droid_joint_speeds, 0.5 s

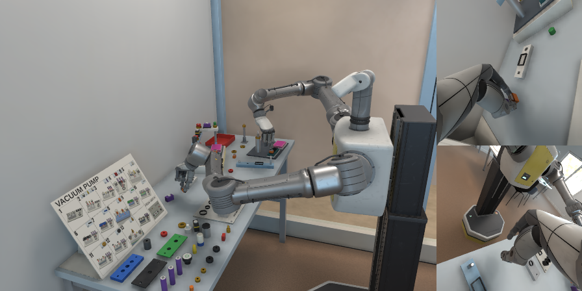R joints 76 94 -70 114 140 -87 -91, 445 -382 933, 0 0 -100, -59 81 0, 18, tips 15 26 134, 16 75 136, 7 47 80, -11 43 71. L joints 74 27 -70 83 46 -62 31, 770 -32 835, 18 19 -97, -74 67 -1, 6, tips 16 -35 133, 17 -66 135, 7 -48 68, -11 -46 60. Torso joints 596. Base. Camera 145 1240 1583, 31 -88 -36, -95 -31 -5

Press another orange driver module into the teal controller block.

[0.00, 0.00, 0.00, 0.00, 0.00, 0.00, 0.00, 0.83, 0.000, 0.000, 0.000, 0.000, 0.000, 0.000, 0.000, 0.000, 0.000, 0.000, 0.000, 0.000, -0.10, -0.02, -0.05, 0.17, -0.04, 0.13, -0.16, 1.00, 0.000, 0.000, 0.000, 0.000, 0.000, 0.000, 0.000, 0.000, 0.000, 0.000, 0.000, 0.000, 0.000, 0.000, 0.000, 0.000]
